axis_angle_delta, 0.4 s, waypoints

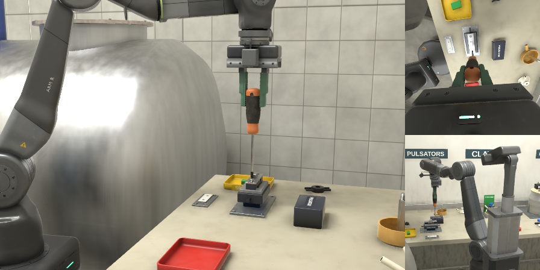R 582 147 252, 0 0 -100, 99 -16 0, 31. Camera 661 -903 367, -18 97 -18, 98 18 0

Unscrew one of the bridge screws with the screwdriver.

position: 0.0 0.1 -0.3; rotation: 0.00 0.01 -1.00 41.5; gripper: 1.5
